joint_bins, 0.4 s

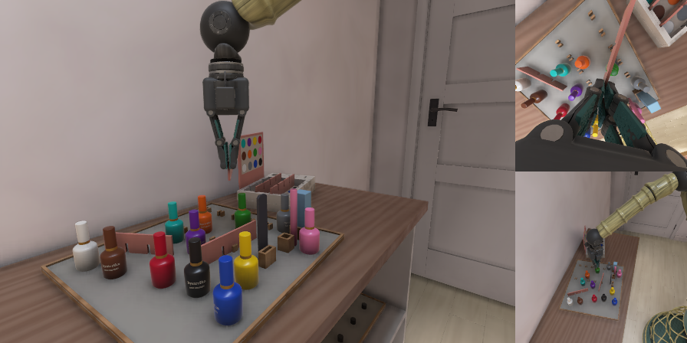R joints 152 30 13 104 -39 -57 83, 722 -341 170, 2 0 -100, -88 -48 -2, 3. Torso joints 478. Camera 433 110 256, 44 -87 -21, -90 -44 -3

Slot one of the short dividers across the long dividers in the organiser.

148 159 114 146 98 124 72 0 129
